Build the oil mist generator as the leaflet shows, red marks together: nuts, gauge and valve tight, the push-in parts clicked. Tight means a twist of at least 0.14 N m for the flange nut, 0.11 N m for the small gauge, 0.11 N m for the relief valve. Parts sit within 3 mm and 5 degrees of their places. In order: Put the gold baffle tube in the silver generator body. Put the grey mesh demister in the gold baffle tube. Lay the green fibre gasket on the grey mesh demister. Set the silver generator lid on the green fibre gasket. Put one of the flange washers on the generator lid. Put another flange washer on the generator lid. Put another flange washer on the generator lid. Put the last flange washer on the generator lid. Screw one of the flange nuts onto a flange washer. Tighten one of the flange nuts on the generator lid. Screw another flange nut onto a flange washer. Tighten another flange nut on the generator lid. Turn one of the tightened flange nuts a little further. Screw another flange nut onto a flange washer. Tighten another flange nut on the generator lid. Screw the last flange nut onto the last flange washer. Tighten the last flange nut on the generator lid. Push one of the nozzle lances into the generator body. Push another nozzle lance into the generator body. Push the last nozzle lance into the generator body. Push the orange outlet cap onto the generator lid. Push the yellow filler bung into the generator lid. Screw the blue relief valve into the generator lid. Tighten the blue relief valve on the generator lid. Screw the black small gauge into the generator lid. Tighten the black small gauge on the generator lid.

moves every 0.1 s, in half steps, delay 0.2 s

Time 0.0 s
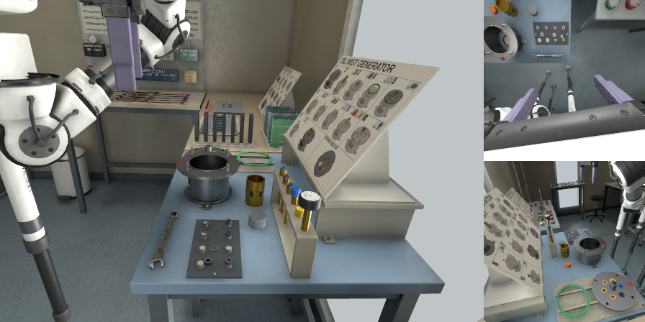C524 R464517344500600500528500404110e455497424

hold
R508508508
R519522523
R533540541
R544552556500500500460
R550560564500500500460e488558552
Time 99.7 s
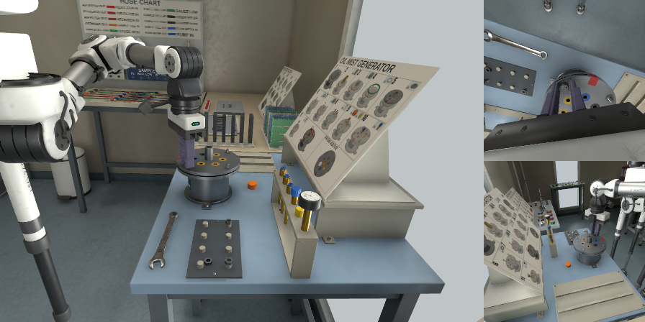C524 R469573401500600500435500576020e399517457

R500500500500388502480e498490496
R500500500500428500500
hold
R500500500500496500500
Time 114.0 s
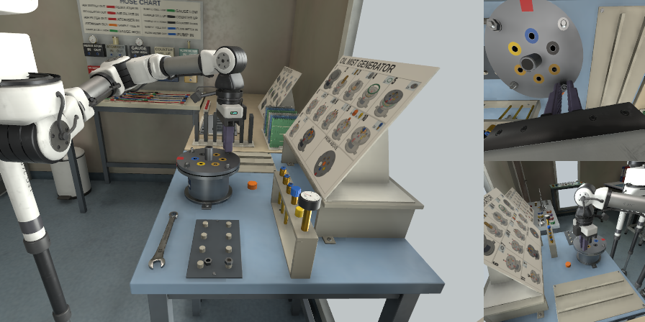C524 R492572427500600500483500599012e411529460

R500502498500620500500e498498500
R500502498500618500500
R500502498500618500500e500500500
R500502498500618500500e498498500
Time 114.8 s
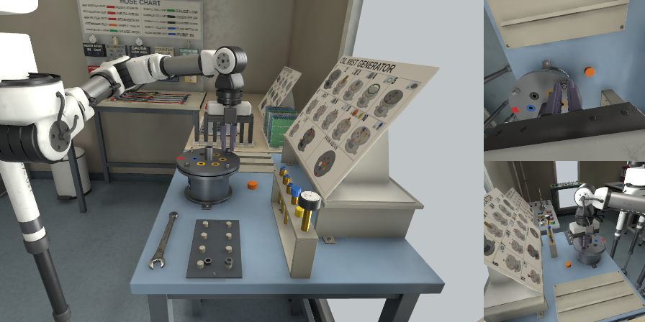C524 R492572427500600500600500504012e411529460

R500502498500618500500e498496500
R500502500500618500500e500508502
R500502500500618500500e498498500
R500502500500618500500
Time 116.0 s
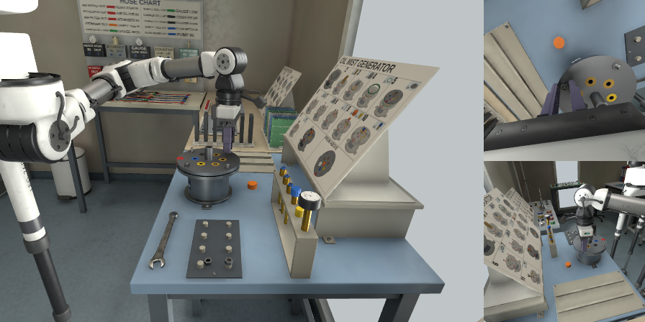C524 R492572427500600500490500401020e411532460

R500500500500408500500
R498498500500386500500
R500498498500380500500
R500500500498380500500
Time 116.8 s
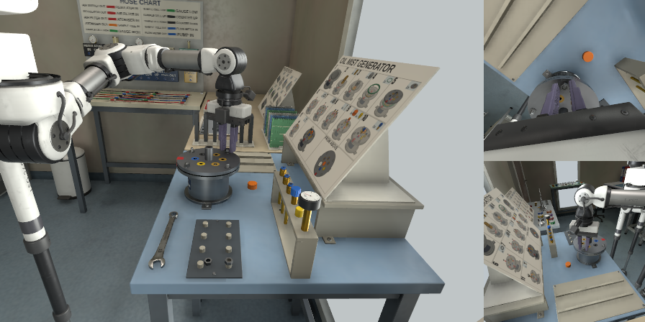C524 R492572427500600500594500465020e409521458

R502500500500380500500e502506502
R500500500500380500500e498498500
R500500500500380500500e500506502
R500500500500378500500e498498500
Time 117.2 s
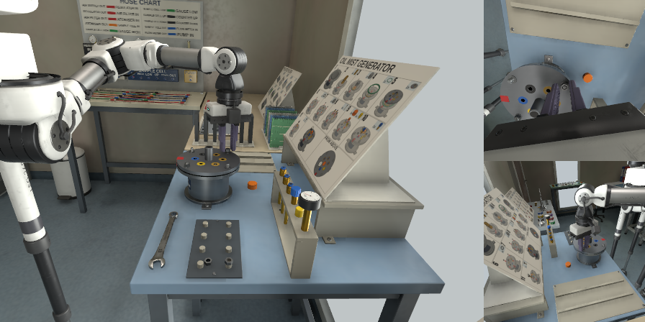C524 R492572427500600500587500549020e408517457

R500500500500380500500e500502500
R500500500500380500500e498498500
R500500500500380500500e500504502
R500500500500380500500e500498500
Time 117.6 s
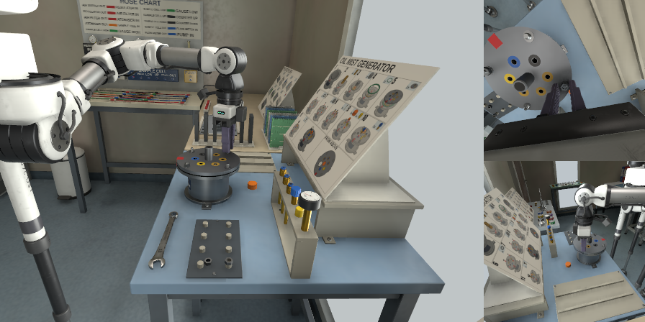C524 R492572427500600500518500598020e408517457

R500500500500380500500e500506502
R500500500500380500500e500500500
R500500500500380500500e500506502
R500500500500380500500e500500500
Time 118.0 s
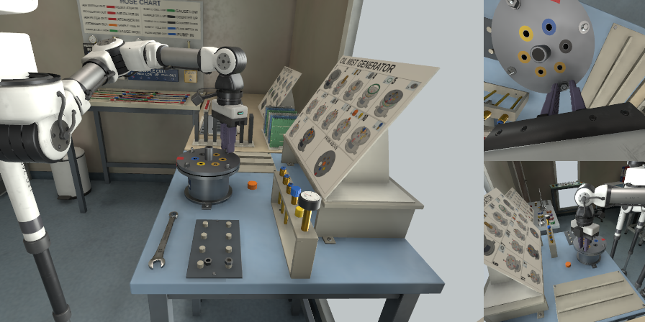C524 R492572427500600500436500577020e408518457

R500500500500380500500e498494498
R500500500500378500500e500496498
R500500500500386500480
R500500500500428500500
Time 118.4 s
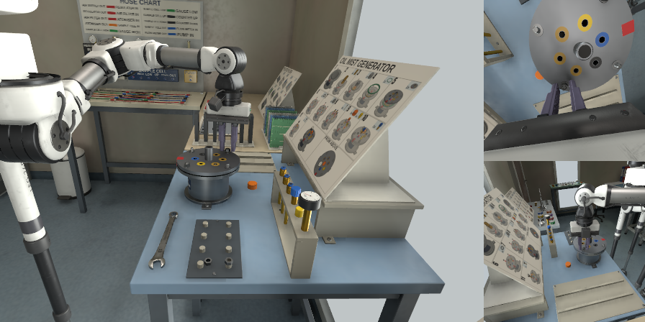C524 R492572427500600500400500501020e408518457

hold
R500500500500496500500
hold
hold
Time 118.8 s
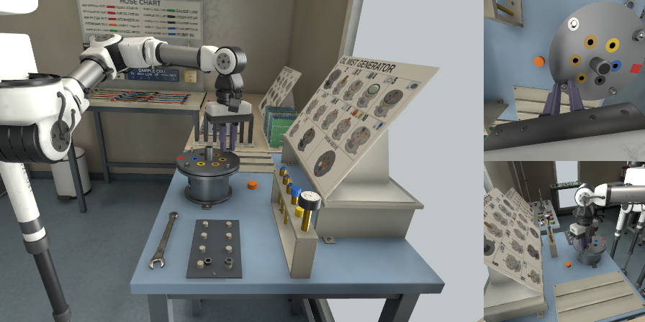C524 R492572427500600500409500459013e408515456

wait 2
R500502500500548500500
R500502500500598500500e508542514
R500502498500620500500
R500502498500620500500
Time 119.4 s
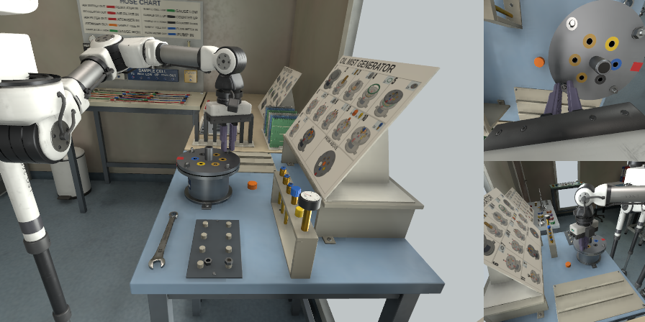C524 R492572427500600500405500470012e408516456

R500502498500620500500
R500502500500622500500
R500502500500622500500
R500502498500622500500e500512504
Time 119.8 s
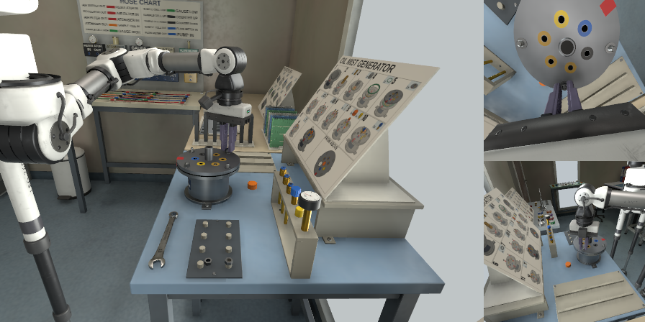C524 R492572427500600500415500553012e410525459

R500502498500620500500
R500502498500620500500e500498500
R500502498500620500500e498498500
R500502498500622500500
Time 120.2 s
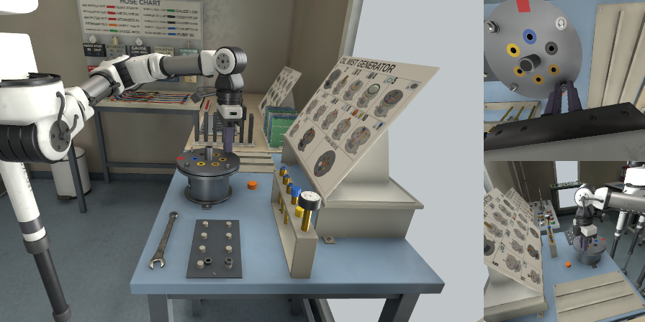C524 R492572427500600500486500599012e411529460

R500502500500622500500e498498500
R500502498500620500500
R500502498500620500500e500498500
R500502498500620500500e496496500
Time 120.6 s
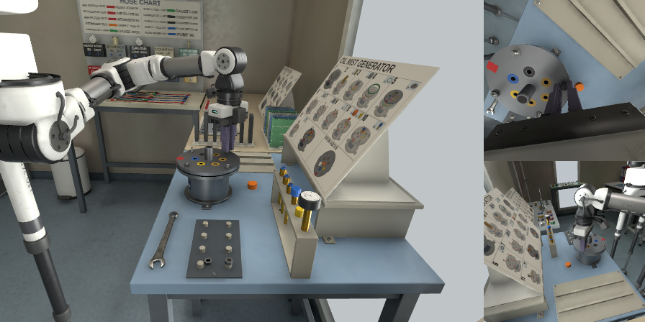C524 R492572427500600500567500574012e411529460

R500502498500620500500
R500502498500620500500e498498500
R500502498500620500500e498498500
R500502498500620500500e502502500
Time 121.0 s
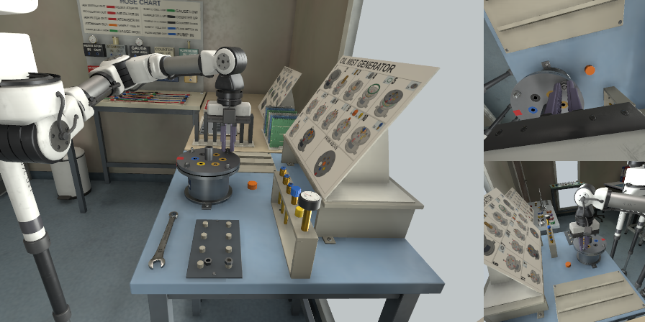C524 R492572427500600500600500496012e411529460

R500502498500622500500e498498500
R500502498500622500500
R500502498500620500500
R500502498500612500510
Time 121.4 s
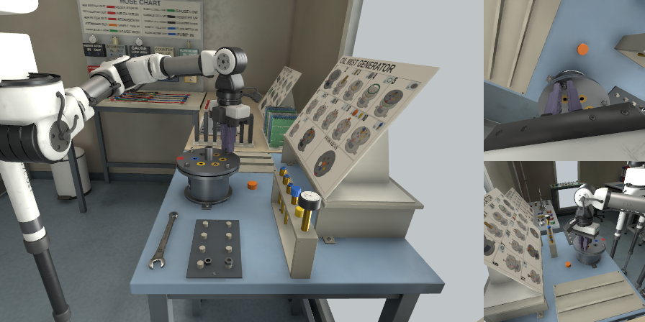C524 R492572427500600500561500421012e410528460

R500502498500572500508
R500502498500528500500
hold
hold
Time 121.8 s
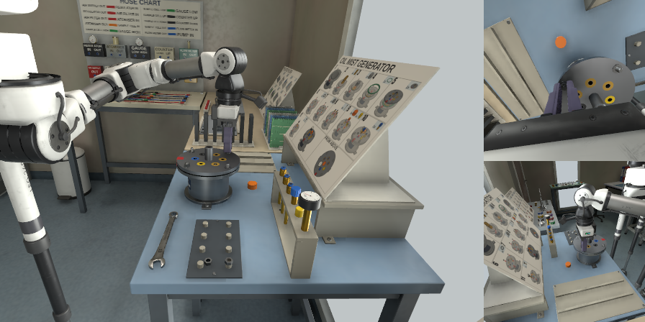C524 R492572427500600500492500400012e412533461

hold
R500500502500492500500
R500500500500452500500
R500500500500408500500
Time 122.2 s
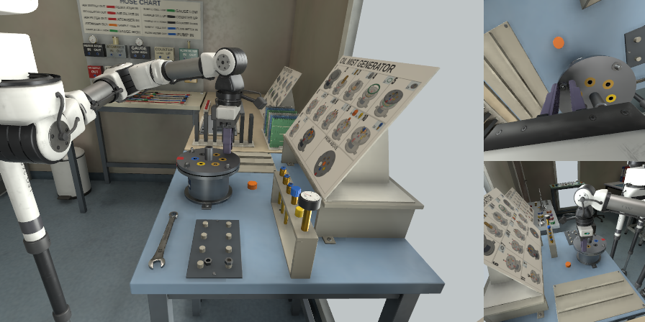C524 R492573427500600500490500400020e412534461

R500498500500384500500e488462494
R500500500498380500500
R500500500500380500500
R500500500500380500500
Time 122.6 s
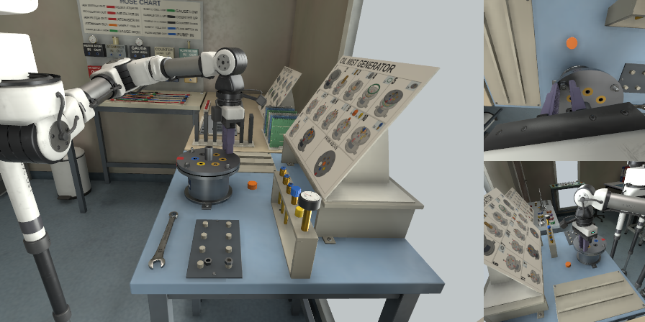C524 R492573427500600500544500410020e411529460

R500498502500380500500
R498500502500380500500e488456488
R500500500500380500500e492476494
R500500498500380500500e496490498
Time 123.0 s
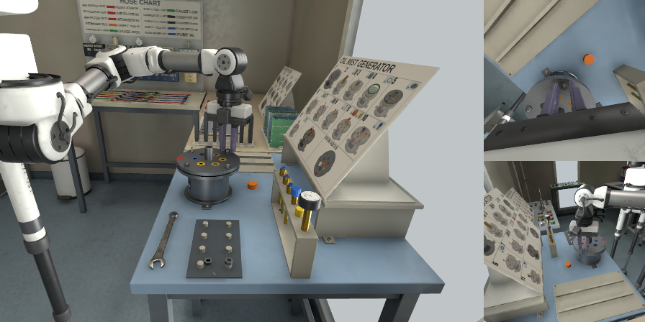C524 R492573427500600500597500476020e409521458

R502500500500380498500e498498500
R500500500500380500500e498498500
R500500500498380500500e498502500
R500500500500380500500e500506502
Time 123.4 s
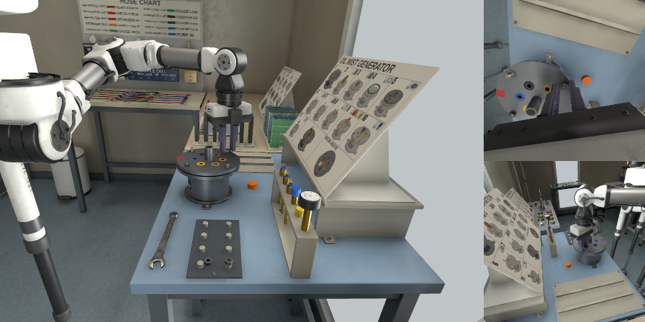C524 R492573427500600500581500559020e408517457

R500498500500380500500e500504502
R500500500500380500500e500504502
R500500500500378500500
R500500500500378500500e500496498
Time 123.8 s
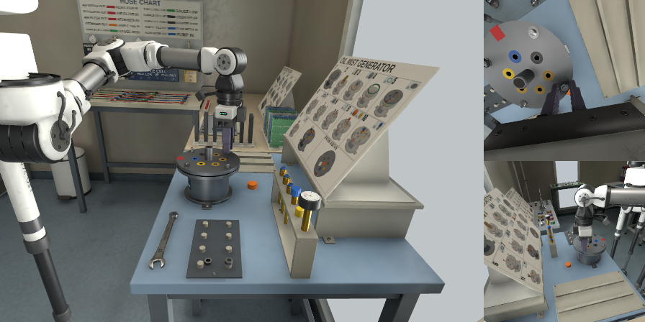C524 R492572427500600500507500600020e408518457

R500500500500380500500e500500500
R500502500500380500500e502512504
R500500500500380500500e500500500
R500500500500380500500e500506502
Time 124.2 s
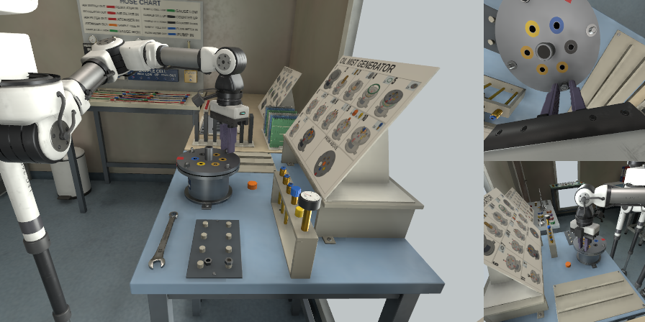C524 R492573427500600499428501569020e408517457

R500500500500380500500
R500500500500388500480e502506502
R500498500500428500500
Re502516506
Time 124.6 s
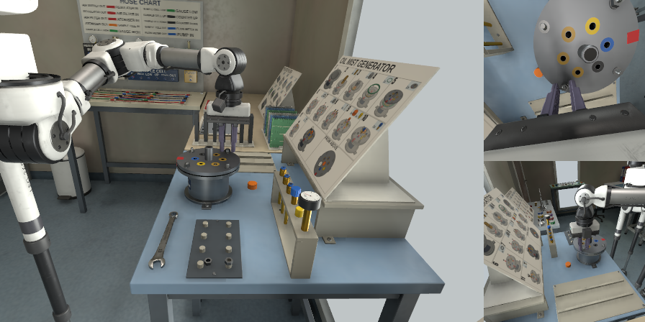C524 R492573427500600500401500490020e408517457

R500500500500496500500
hold
hold
hold
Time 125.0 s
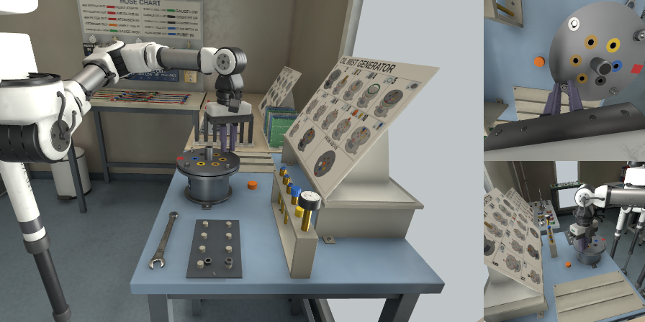C524 R492572427501600500409500459013e408519457

hold
R500502500500548500500
R500502500500596500500
R500502500500618500500
R500502500500620500500
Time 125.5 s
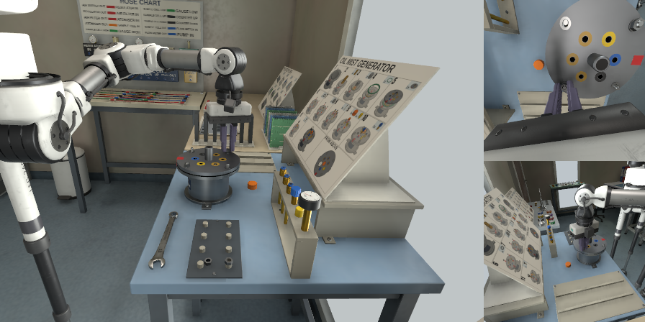C524 R492572427500600500402500480012e408520458

R500502500500622500500e510544510
R500502500500622500500e506522504
R500502500500620500500e502504500
R500502498500620500500
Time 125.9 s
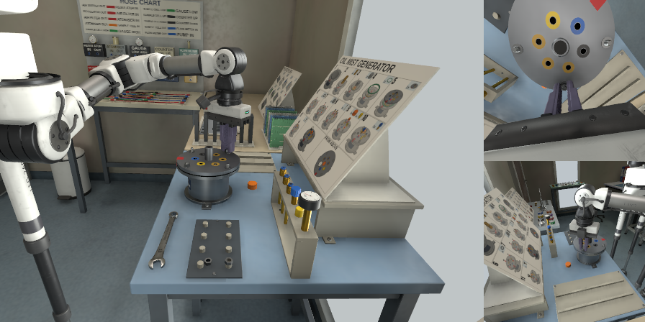C524 R492572427500600499422501562012e410528460

R500502500500620500500e498496500
R500502498500620498500
R500502498500620498500e502510502
R500502498500622500500e500498500
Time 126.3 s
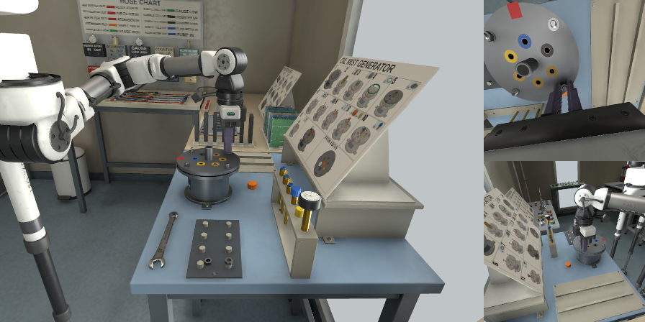C524 R492572427500600499497501600012e411529460

R500502498500622500500
R500502498500620500500e498498500
R500502498500620500500e500494498
R500502498500620500500
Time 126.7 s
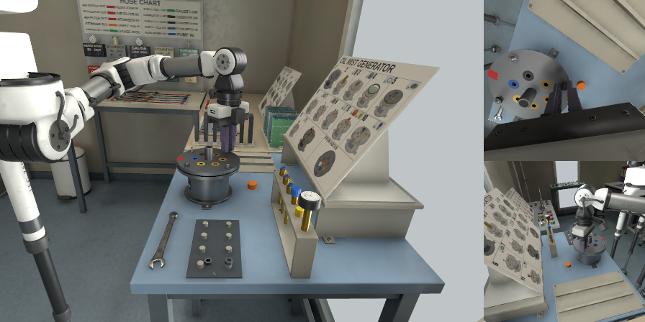C524 R492572427500600500575500566012e411530460

R500502498500620500500e498498500
R500502498500620500500
R500502498500620500500e498498500
R500502498500622500500e500492498
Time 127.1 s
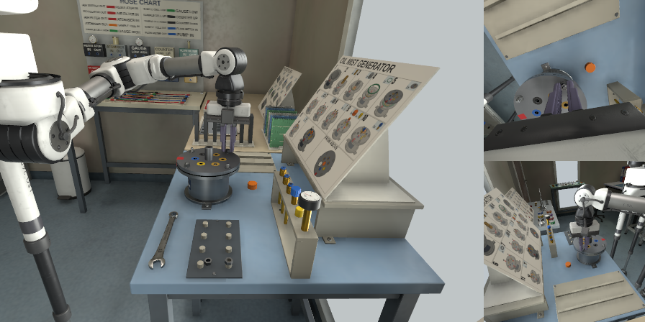C524 R492573427500600500599500486012e411529460

R500502498500622500500
R500502498500620500500e500506502
R500502498500620500500e498498500
R500502498500612500510
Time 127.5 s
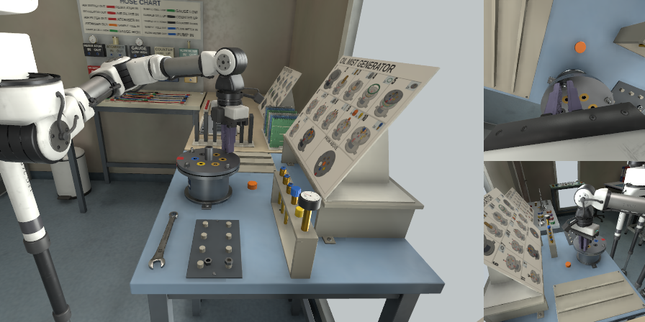C524 R492573427500600500552500415012e411530460

R500502498500572500508
R500502498500528500500
hold
R500500500500492498500
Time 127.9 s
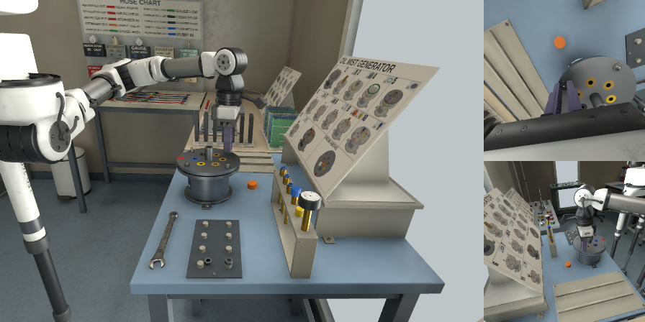C524 R492573427500600500491500400019e411531460

R500500502500452498500
R500498502500406500500
R500498500500384500500e490460492
R500500500500380500500
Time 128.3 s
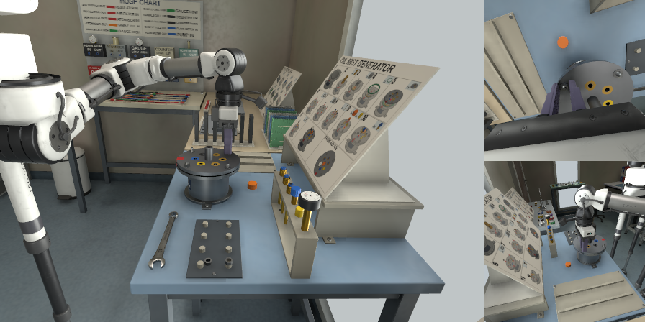C524 R492573427501600500513500401020e411530460

R498500500498380500500
R500500500498380500500
R500500500500380500500
R500500500500380500500e496484496
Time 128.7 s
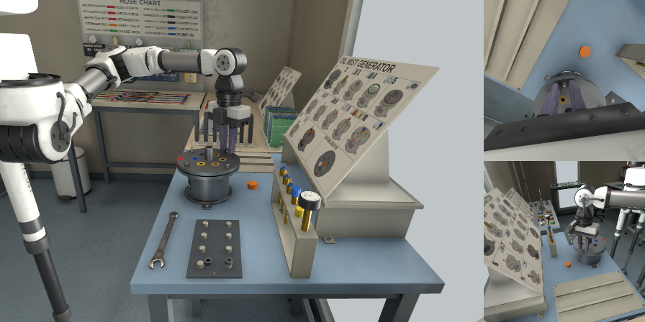C524 R492573427500600500584500446020e409522458

R500500500498380500500
R500500500498380500500e498504502
R500498500500380500500e502498498
R500500500500380500500e502508502
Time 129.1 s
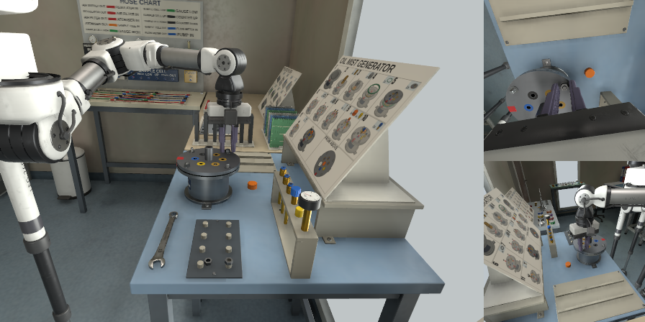C524 R492573427500600499596500530020e408517457

R500500500500380500500e500500500
R500500500500380500500e500500500
R500500500500380500500e500496498
R500500500500380500500e500504502
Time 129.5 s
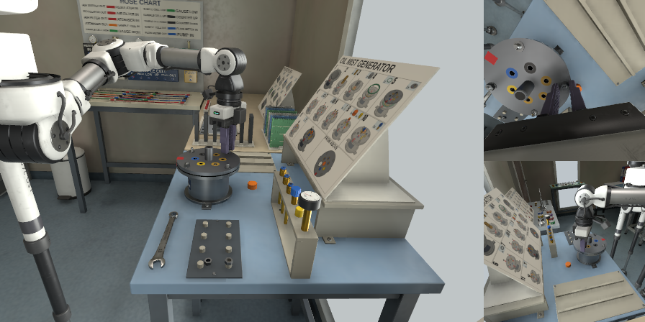C524 R492573427500600499539500592020e408518457

R500500500500380500500e500500500
R500500500500380500500e502506502
R500500500500378500500e500502500
R500500500500378500500e498492498
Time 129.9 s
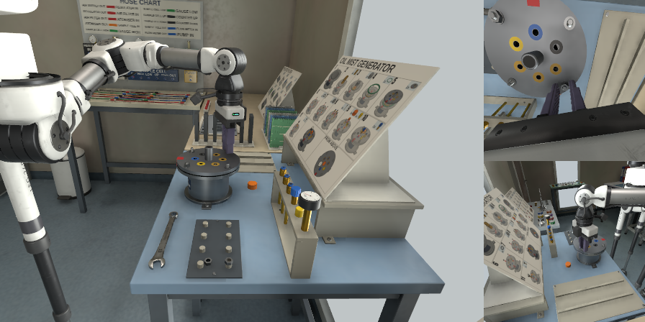C524 R492573427500600500455500589020e408518457

R500500500500380500500e500498500
R500500500500380500500e500498500
R500502500498380500500e500502500
R500500500498388500480e500492496
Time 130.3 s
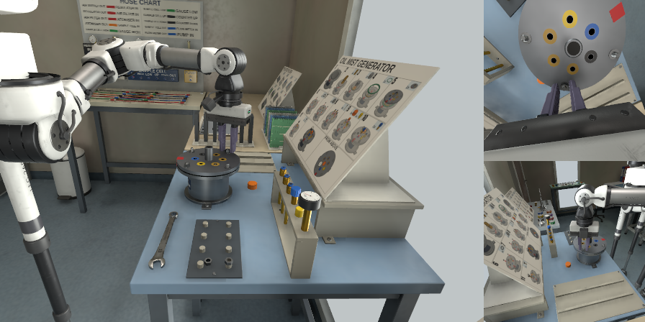C524 R492573427500600500402500522020e408518457

R500500500500428500500
hold
R500500500500496500500
hold
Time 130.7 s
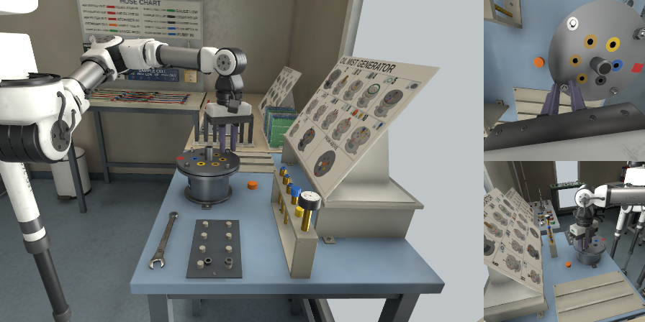C524 R492573427500600500409500459017e408516456

hold
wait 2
R500500500500548500500
R500500500500596500500
R500500500500618500500e510546514
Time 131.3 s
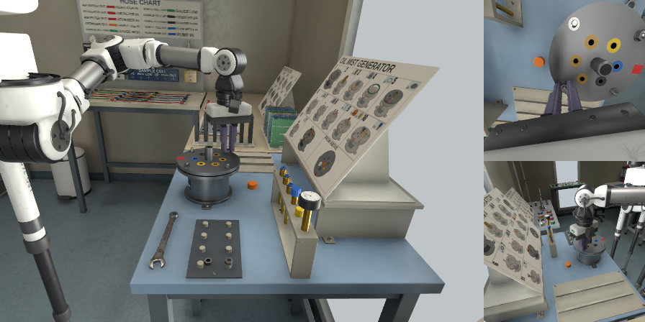C524 R492573427500600500408500461012e408516456

R500500500500620500500
R500500500500620500500
R500500500500620500500
R500500500500620500500
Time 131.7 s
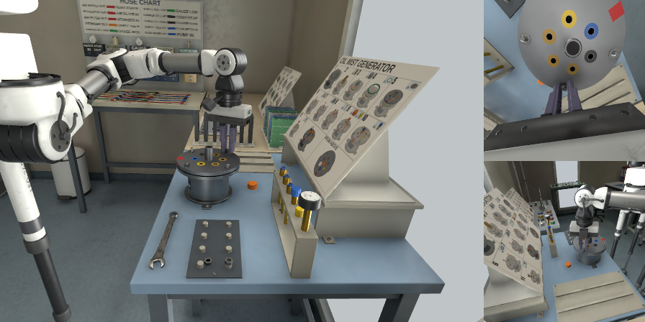C524 R492573427500600499410500544012e409524459

R500500500500620498500e498506502
R500500498500620498500
R500500498500620500500e502508502
R500500498500622500500e498498500
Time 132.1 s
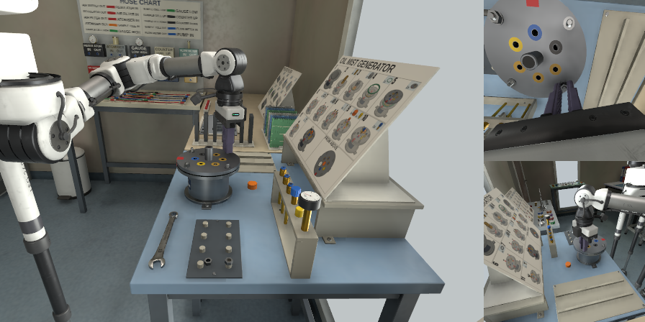C524 R492573427500600500475500597012e410529460

R500500498500622500500
R500500498500620500500e502496498
R500500498500620500500e498498500
R500500498500620500500e502502500
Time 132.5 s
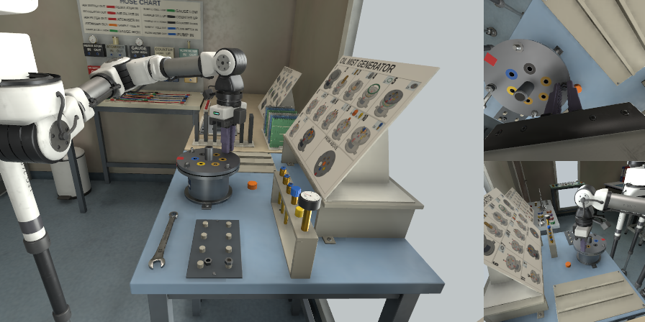C524 R492573427500600500559500581012e411530460

R500500498500620500500e502494498
R500500498500620500500
R500500498500620500500e502508502
R500500498500622500500e498496500
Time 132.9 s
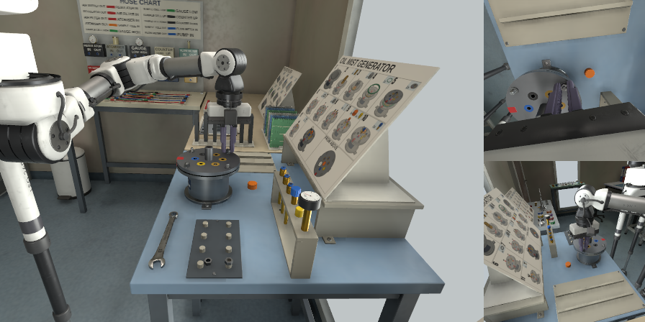C524 R492573427501600500600499507012e410529460

R500500498500622500500
R500500498500620500500e502496498
R500500498500620500500e500494498
R500500498500620500500
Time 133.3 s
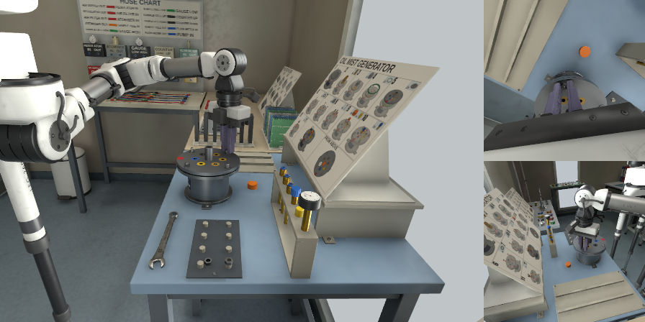C524 R492573427501600500569499428012e411530460

R500500498500612500510
R500500498500572500508
R500500498500528500500
hold
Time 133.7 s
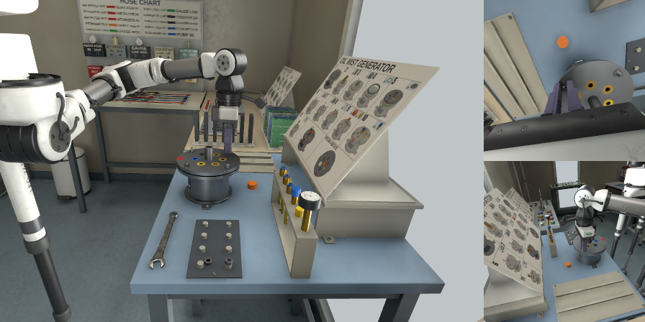C524 R492573427500600499496499400012e411532460

R498500502500492500500
R500500502500454500500
R500500500500410500500
R500500500500388500500
